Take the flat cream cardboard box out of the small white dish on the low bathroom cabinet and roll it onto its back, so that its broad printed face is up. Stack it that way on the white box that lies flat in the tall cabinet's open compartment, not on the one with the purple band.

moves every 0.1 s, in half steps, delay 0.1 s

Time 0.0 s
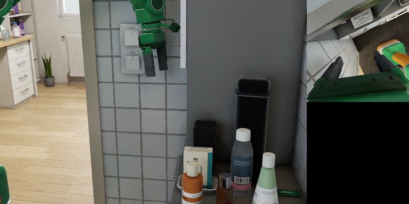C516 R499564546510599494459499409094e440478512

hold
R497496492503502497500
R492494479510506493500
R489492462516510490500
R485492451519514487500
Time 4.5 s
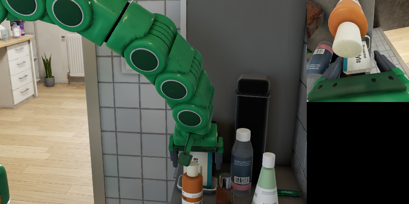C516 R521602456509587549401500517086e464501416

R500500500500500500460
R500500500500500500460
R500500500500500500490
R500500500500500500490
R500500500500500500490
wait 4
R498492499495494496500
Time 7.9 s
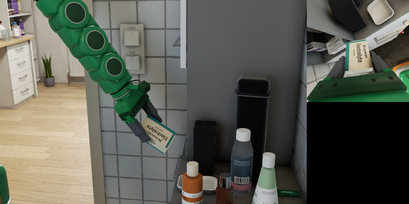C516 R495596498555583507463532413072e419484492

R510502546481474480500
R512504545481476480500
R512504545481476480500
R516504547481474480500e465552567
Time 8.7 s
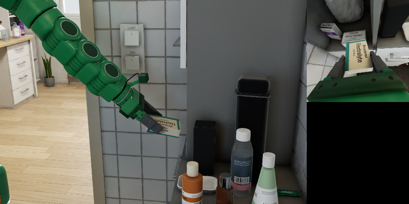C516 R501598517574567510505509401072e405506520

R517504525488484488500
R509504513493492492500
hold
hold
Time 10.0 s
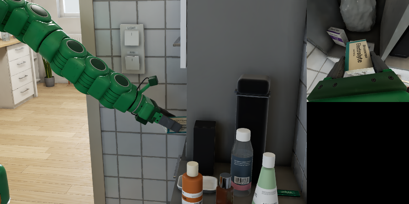C516 R517600519584552515518500402072e412523524

R553516500e559510485
R538522504e549510489
R522524501501500498500e534512493
R510522498e521512497
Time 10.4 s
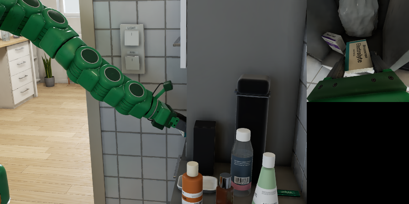C516 R527604520585550516519500402072e422525522

R502516496
hold
hold
hold
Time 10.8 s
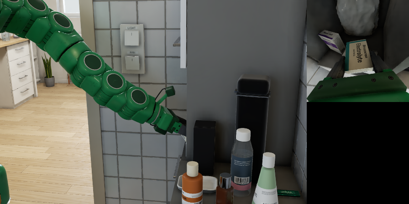C516 R527607520585550516519500402072e423526522

R500500500500500500513
hold
hold
hold
R492494498
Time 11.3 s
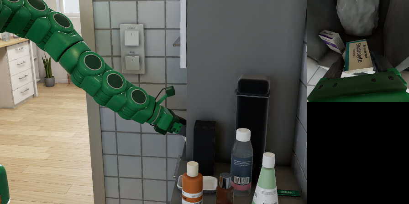C516 R527607520585550516519500402085e423526522

R473486496
R454478494500500504509
R440476492498500508500
R428474494497500512500
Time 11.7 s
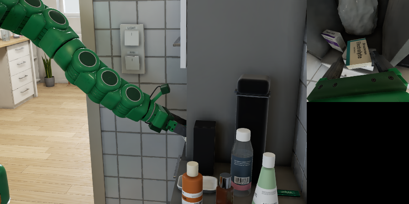C516 R520603519584551516519500402094e417520522

R419472494497500516500e456422482
R414476496497502521500e460414473
R417480499494502522500e464416468
R425482496494500522500e469426466
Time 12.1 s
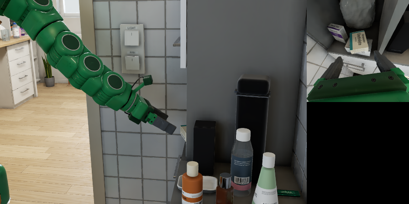C516 R503598518578561515519500402094e407503517

R437488498495500520500e477440468
R455490497498502514500
R479494502498500508500
hold
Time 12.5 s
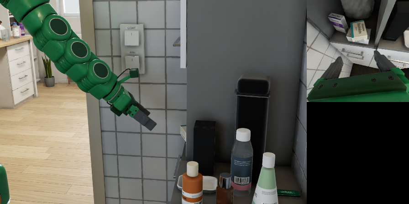C516 R491595517571570514519500402094e403494512

hold
hold
hold
R498500499
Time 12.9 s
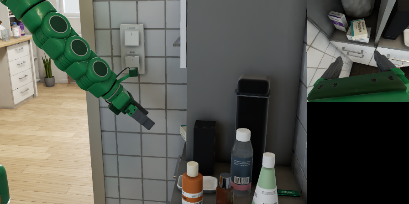C516 R491595517570570513519500402094e404494512

hold
hold
hold
hold
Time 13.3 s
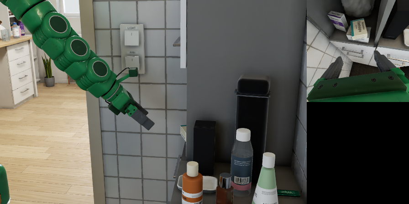C516 R491596517570570513519500402094e403494512

hold
hold
hold
hold
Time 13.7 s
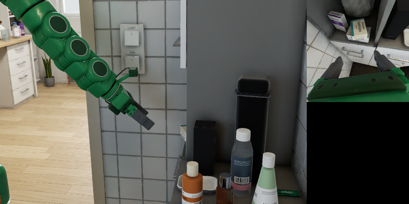C516 R491596517570570513519500402094e403494512

done
